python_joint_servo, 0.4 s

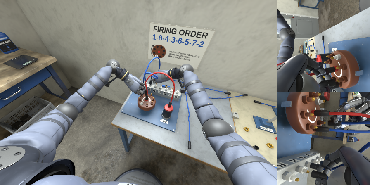R joints 55 2 -30 53 68 -68 -117, 702 37 149, 65 32 -69, -48 87 -6, 10, tips 16 32 124, 24 56 125, 6 56 126, -10 42 56, -22 42 51. L joints 44 31 -34 84 93 -84 -120, 570 113 157, 49 -45 -74, 72 69 5, 10, tips 15 -31 124, 25 -55 125, 7 -55 126, -10 -42 56, -22 -42 51. Torso joints 708. Base. Camera 127 19 638, 65 16 -74, 24 -97 0
right.servo_j([0.954, 0.027, -0.527, 0.932, 1.187, -1.180, -2.045])
right.gripper.move(0.010)
right.move_thumb(0.016, 0.032, 0.124)
right.move_index(0.024, 0.056, 0.125)
right.move_middle(0.006, 0.056, 0.126)
right.move_ring(-0.010, 0.042, 0.056)
right.move_little(-0.022, 0.042, 0.051)
left.servo_j([0.773, 0.546, -0.595, 1.474, 1.631, -1.465, -2.087])
left.gripper.move(0.010)
left.move_thumb(0.015, -0.031, 0.124)
left.move_index(0.025, -0.055, 0.125)
left.move_middle(0.007, -0.055, 0.126)
left.move_ring(-0.010, -0.042, 0.056)
left.move_little(-0.022, -0.042, 0.051)
torso.move(0.708)
base.move(0.000, 0.000, 0.000)

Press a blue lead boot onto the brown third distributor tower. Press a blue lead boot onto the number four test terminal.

right.servo_j([0.941, 0.021, -0.529, 0.903, 1.186, -1.162, -2.075])
right.gripper.move(0.000)
right.move_thumb(0.016, 0.049, 0.119)
right.move_index(0.022, 0.049, 0.122)
right.move_middle(0.006, 0.047, 0.121)
left.servo_j([0.752, 0.539, -0.600, 1.452, 1.620, -1.451, -2.120])
left.gripper.move(0.000)
left.move_thumb(0.017, -0.049, 0.118)
left.move_index(0.022, -0.046, 0.122)
left.move_middle(0.006, -0.046, 0.121)
left.move_ring(-0.011, -0.043, 0.056)
left.move_little(-0.021, -0.041, 0.051)
